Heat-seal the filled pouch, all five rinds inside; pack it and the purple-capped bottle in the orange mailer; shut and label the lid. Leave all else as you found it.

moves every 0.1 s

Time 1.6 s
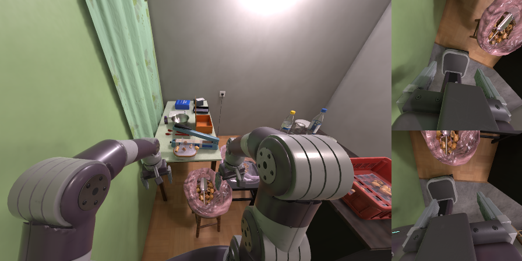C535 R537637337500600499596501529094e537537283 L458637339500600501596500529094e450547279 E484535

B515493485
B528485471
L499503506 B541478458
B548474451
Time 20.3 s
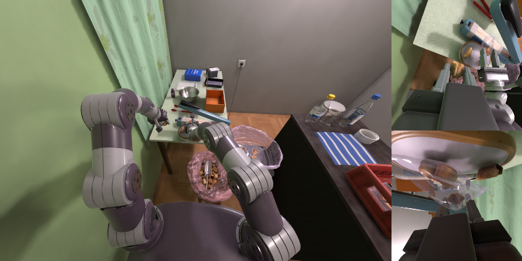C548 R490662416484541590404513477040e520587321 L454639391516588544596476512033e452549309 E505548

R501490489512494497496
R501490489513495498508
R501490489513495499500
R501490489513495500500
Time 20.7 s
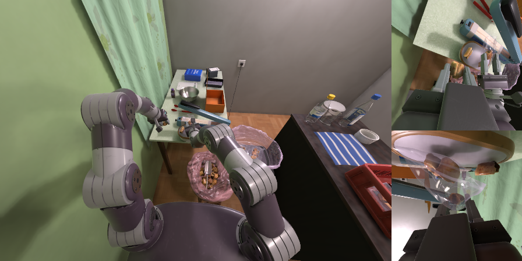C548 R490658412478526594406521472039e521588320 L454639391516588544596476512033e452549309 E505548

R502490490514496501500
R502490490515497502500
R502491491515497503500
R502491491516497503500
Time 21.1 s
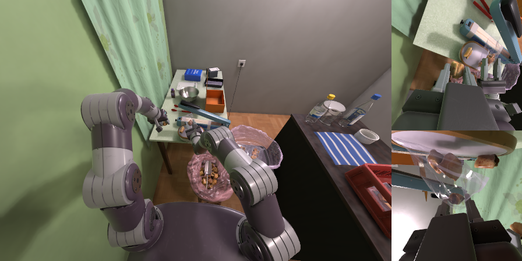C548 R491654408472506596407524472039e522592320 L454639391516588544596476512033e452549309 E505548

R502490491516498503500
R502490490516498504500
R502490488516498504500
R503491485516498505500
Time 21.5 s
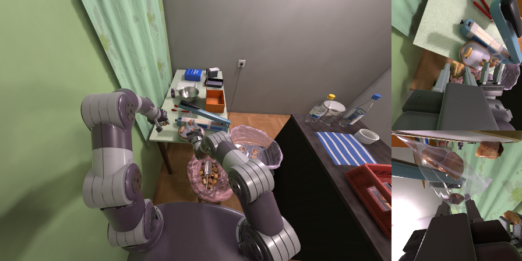C548 R491650404469483594407525474039e522599321 L454639391516588544596476512033e452549309 E505548

R503492482516499505500
R503493478516500505500
R503493475517500505500
R504494473517500505500
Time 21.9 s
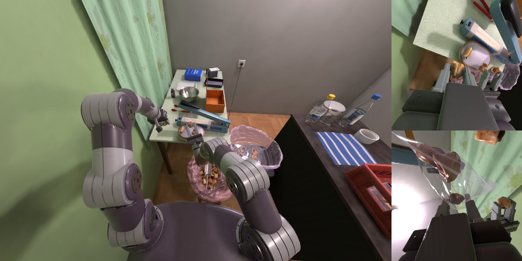C548 R492647395470461587405524478039e521608321 L454639391516588544596476512033e452549309 E505548

R504494472516500505500
R503493472516500506500
R503494472516500506500e499525489 Le500500501
R503495472516501505500e506531477 Le500499501
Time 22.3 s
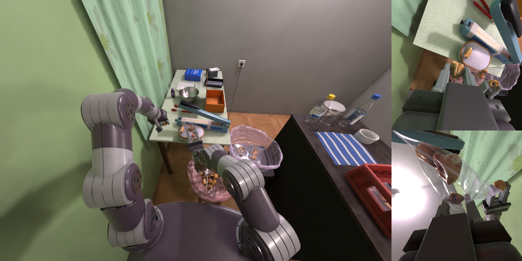C548 R493645384474440576404520483039e520617318 L454639391516588544596476512033e452549309 E505548

R504494473515501505500e510532470 Le500499501
R503495481510500503500e508522479
Re504509492
hold
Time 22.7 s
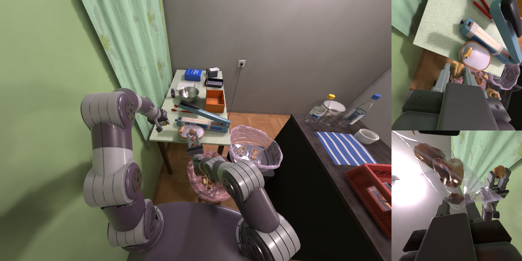C548 R494644377477429566403518486039e523625310 L454639391516588544596476512033e452549309 E505548

hold
hold
hold
hold
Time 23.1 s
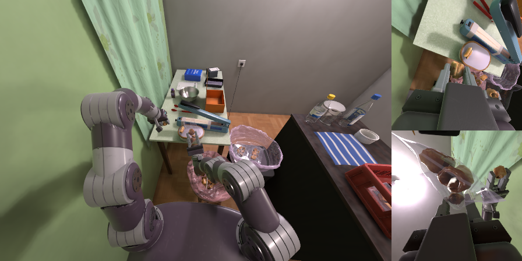C548 R494644377477429566403518486039e523625310 L454639391516588544596476512033e452549309 E505548

R501499499
L503496498500505502500
L510488496501517507500
L516481494501527512500
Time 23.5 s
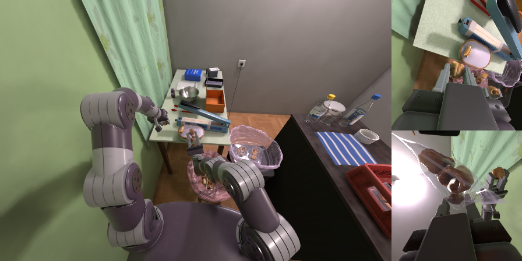C548 R494644377477429567403518486039e523625310 L456637391517589543598480502033e452548308 E505548

L519478493501532514500
L519479494501532514500
L518479494501532514500
L518480494501532513500
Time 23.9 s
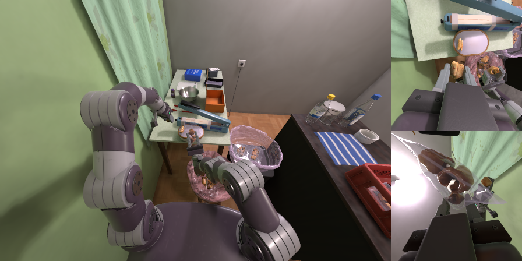C548 R494644377477429567403518486039e523625310 L463629389516592536590501457033e456546305 E505548

L519481493501532513500
L521485493501532512500
L522488493501531512500
L523491492500531511500
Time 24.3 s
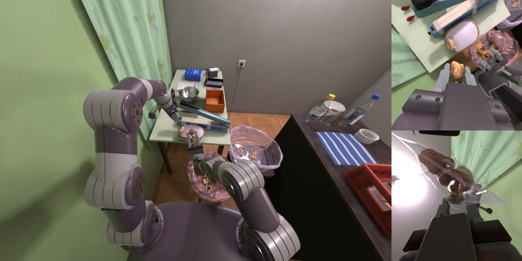C548 R494644377477429567403518486039e523625310 L471622386514594530560516422033e459544304 E505548

L524493491500531510500
L524495491500531510500
L525497491499531510500
L522498493499526508500
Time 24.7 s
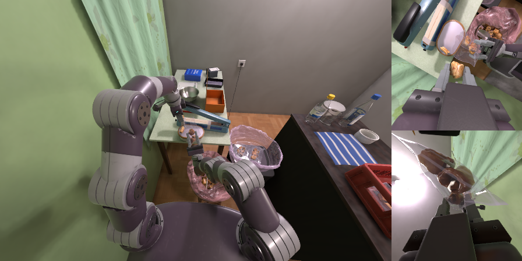C548 R494644377477429567403518486039e523625310 L481621383512597523517521404033e464545304 E505548

L512498496500514504500
hold
L500499498500500500500
hold
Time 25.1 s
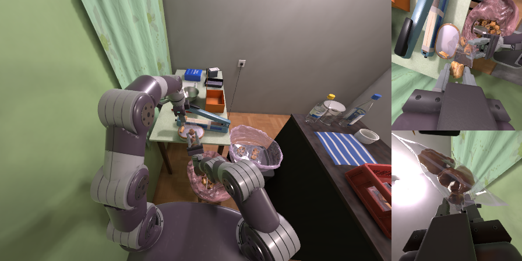C548 R494644377477429567403518486039e523625310 L484620382511597522504521402033e465545305 E505548

hold
L502506499
L503512499
L503515499
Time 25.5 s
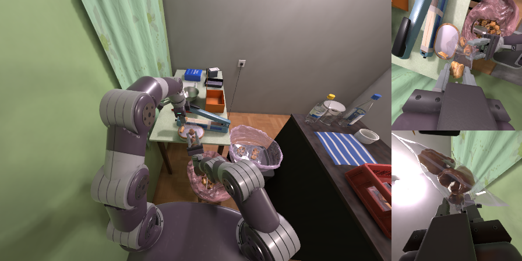C548 R494644377477429567403518486039e523625310 L484622382511597522504521402033e466546305 E505548

L504514499501500499500
L504512498502500499500
L505511498502500498500
L505509499502500499500
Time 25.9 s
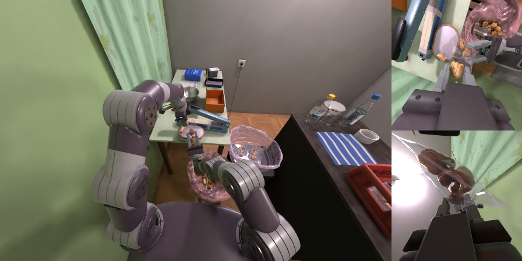C548 R494644377477429567403518486039e523625310 L486629382512596523504523403033e466547306 E505548

L504509499501500499500
L504509499
L503509499
L502505499
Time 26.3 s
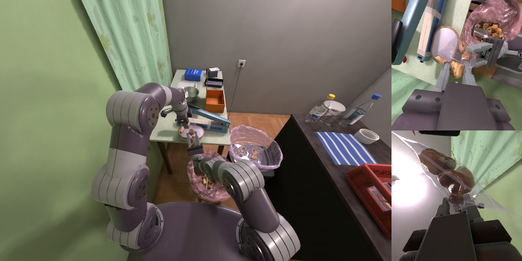C548 R494644377477429567403518486039e523625310 L488633382513596524505524403033e467548307 E505548

hold
hold
hold
hold
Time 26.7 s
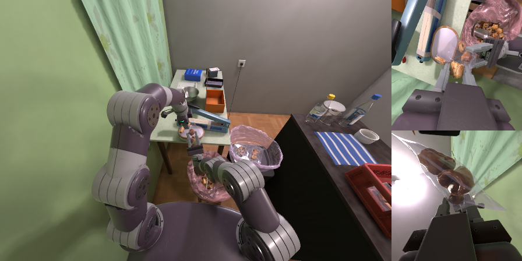C548 R494644377477429567403518486039e523625310 L488633382513596524505524403033e467548307 E505548

L501499499
hold
L501499499
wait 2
L501501501
L502504502
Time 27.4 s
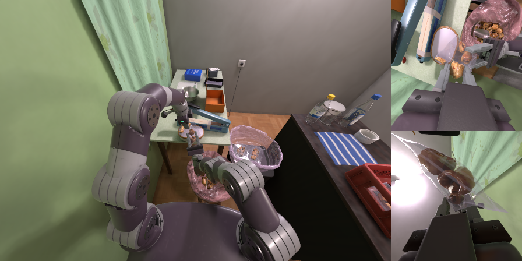C548 R494644377477429567403518486039e523625310 L488634383513596524505524403033e467548308 E505548

L502505503
L502504502501500500509
L502502501
hold
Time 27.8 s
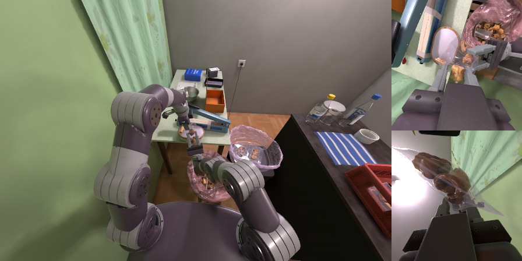C548 R494644377477429567403518486039e523625310 L489636384513596525505524403042e467549309 E505548

hold
hold
hold
L500498499
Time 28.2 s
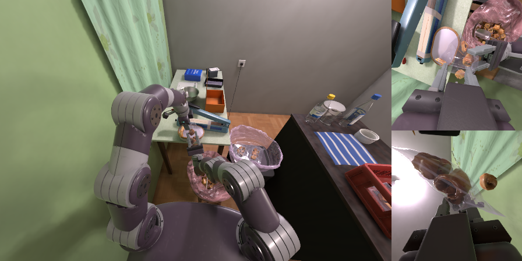C548 R494644377477429567403518486039e523625310 L489636384513596525505524403042e468549309 E505548

L499490497
L497482496500499500500
L495477497500494499500
L494476498500489497500
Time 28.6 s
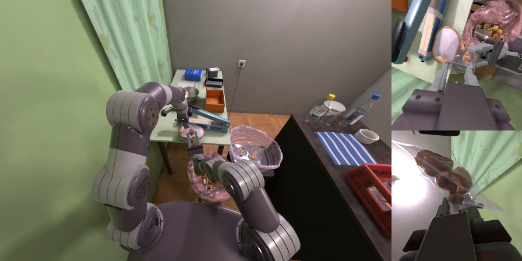C548 R494644377477429566403518486039e523625310 L488630383513596525508524403042e467547306 E505548

L494476499500485496500
L493478500500484496500
L496485500501489498500
hold
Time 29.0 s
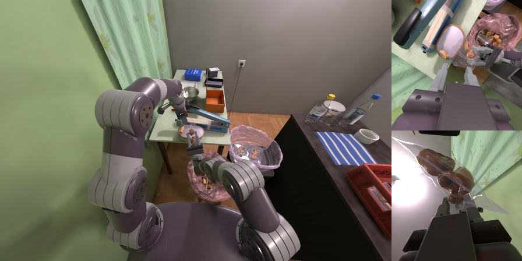C548 R494644377477429567403518486039e523625310 L485622383513595528528524407042e465544303 E505548

hold
hold
hold
hold
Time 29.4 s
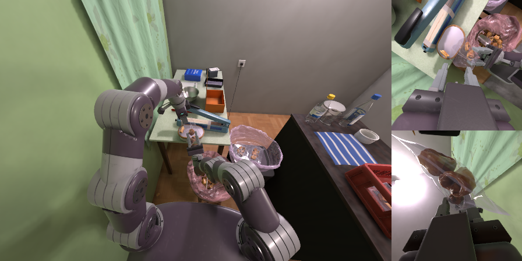C548 R494644377477429567403518486039e523625310 L485622383512595528528524407042e465544302 E505548

hold
L500499499
hold
L500499499500500500504
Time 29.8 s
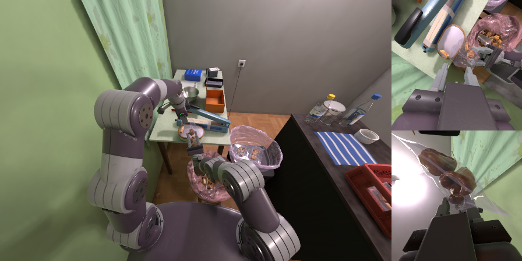C548 R494644377477429567403518486039e523625310 L485622383512595528528524407042e465544303 E505548

L493502504500493497500
L480506513501483493505
L472510519502476489500
L471512520503474488500
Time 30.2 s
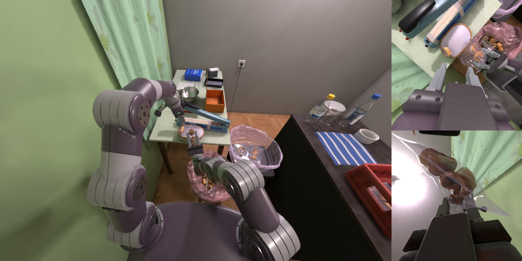C548 R494644377477429567403518486039e523625310 L478624388515593532548522415049e462546305 E505548

L476518517503474487500
L483525515504475486500
L489533513507474489500
L493540511510471494500
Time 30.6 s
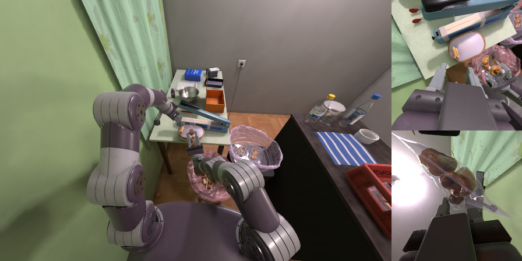C548 R494644377477429567403518486039e523625310 L470634395518588544579514440049e458549309 E505548

L497542509511473496500
L501542508510477496500
L503539508507485497500
L505537508504493498500
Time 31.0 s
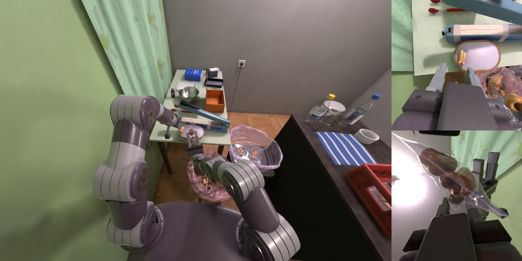C548 R494644377477429567403518486039e523625310 L469652399506581558594514470049e462556316 E505548

L506536508502498499500
L508534507501500499500
L507525504501501499500
L504511501
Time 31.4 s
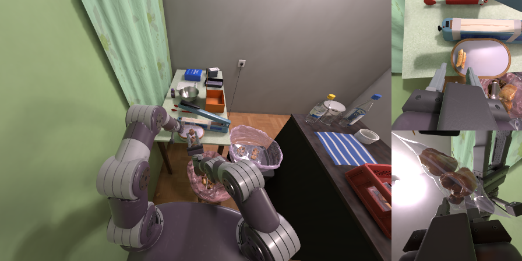C548 R494644377477429567403518486039e523625309 L471666403506580559595514472049e463568321 E505548

hold
L501499499
hold
hold
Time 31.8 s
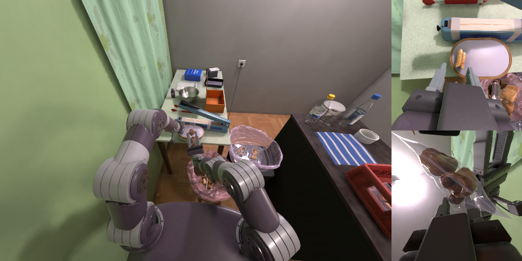C548 R494644377477429567403518486039e523625310 L472666403506580560595514472049e463570320 E505548

L502500500499500500497
L504505506495498498500
L506511512491496497500
L506514514490496497500
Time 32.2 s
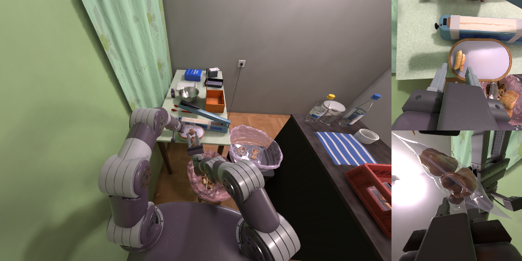C548 R494644377477429567403518486039e523625310 L473669406507584554596509474046e464573325 E505548

L506513512491498497500
L505512509495499497500
L504511507
L503511505
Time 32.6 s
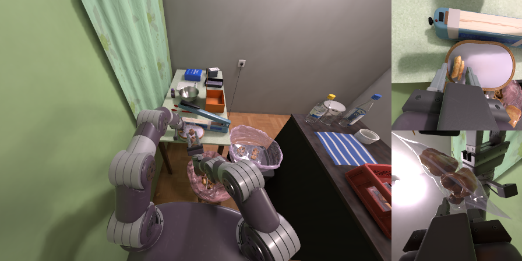C548 R494644377477429567403518486039e523625310 L475675410509588547597504475046e464579330 E505548

L502511505
L501506503
L500505500500500500497
L500504499500500500496
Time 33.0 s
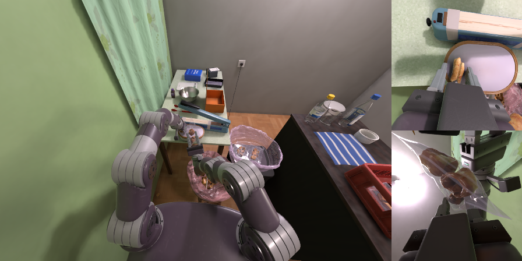C548 R494644377477429566403518486039e523625310 L475677412509587548597503475045e464582332 E505548

hold
L500504499500500501497
hold
L500504499500500501497
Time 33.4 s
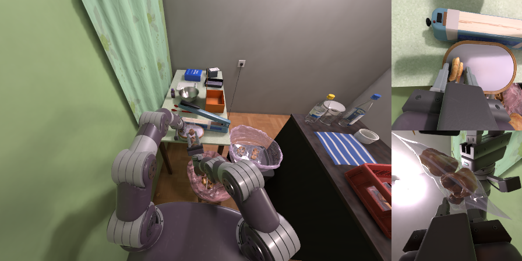C548 R494644377477429566403518486039e523625310 L475677413510587548597503475039e464582332 E505548

hold
L499504499499500501497
hold
L499504499500500501497
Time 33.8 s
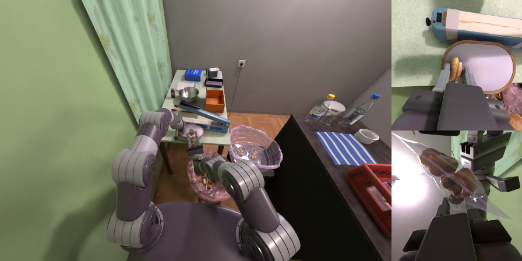C548 R494644377477429567403518486039e523625310 L475677412510588547597503475033e464582332 E505548

hold
L500504499500500501497
hold
L499504498500500501497
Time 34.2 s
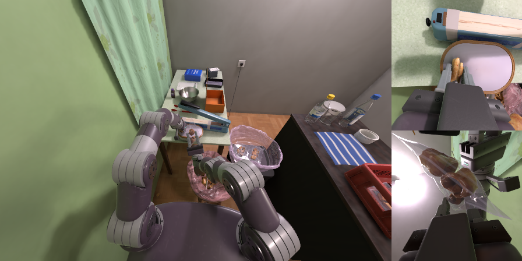C548 R494644377477429566403518486039e523625310 L475677413509588547597503475027e464582332 E505548

hold
hold
hold
hold
R502492502502501503500 L498492494
